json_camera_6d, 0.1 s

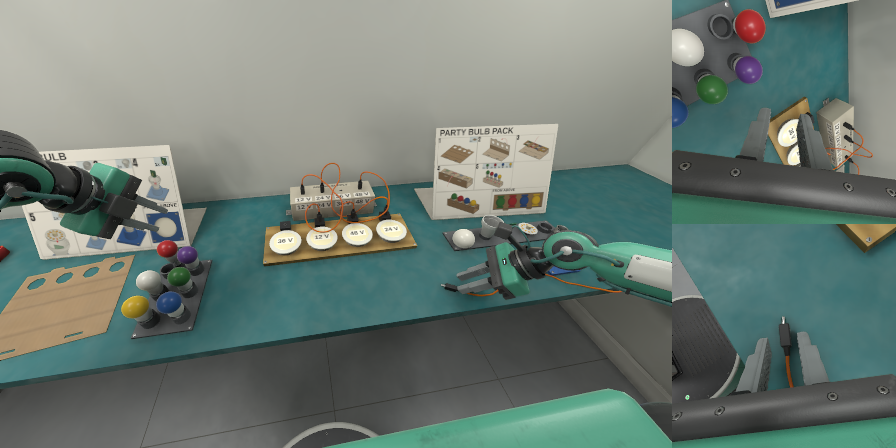R 310 142 585, -59 45 67, 31 -65 70, 28. L -365 -12 487, 16 26 95, 31 -93 20, 28. Base. Camera 540, 0 -74 -68
{"right": {"position": [0.310, 0.142, 0.585], "rotation": [-0.750, -0.616, -0.240, 0.306, -0.646, 0.700], "gripper": 0.028}, "left": {"position": [-0.365, -0.012, 0.487], "rotation": [-0.937, -0.264, 0.229, 0.312, -0.928, 0.204], "gripper": 0.028}, "base": [0.000, 0.000, 0.000]}

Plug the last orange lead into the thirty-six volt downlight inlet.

{"right": {"position": [0.298, 0.151, 0.600], "rotation": [-0.738, -0.634, -0.229, 0.331, -0.637, 0.696], "gripper": 0.028}, "left": {"position": [-0.365, -0.012, 0.487], "rotation": [-0.937, -0.263, 0.230, 0.311, -0.928, 0.204], "gripper": 0.028}, "base": [0.000, 0.000, 0.000]}
